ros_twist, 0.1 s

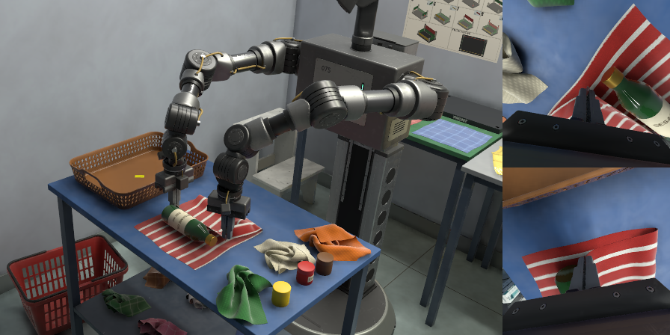R 641 -201 35, 0 0 -100, -100 0 0, 2. L 625 9 35, 0 0 -100, 42 -91 0, 4. Base. Camera 1591 918 947, -67 -58 -47, -68 73 7

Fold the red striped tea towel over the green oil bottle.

right_twist: {linear: {x: -0.043, y: 0.007, z: 0.109}, angular: {x: 0.00, y: 0.00, z: 0.00}}
right_gripper: {position: 0.000}
left_twist: {linear: {x: -0.048, y: -0.009, z: 0.105}, angular: {x: 0.00, y: 0.00, z: 0.00}}
left_gripper: {position: 0.000}
cmd_vel: {linear: {x: 0.000, y: 0.000}, angular: {z: 0.00}}
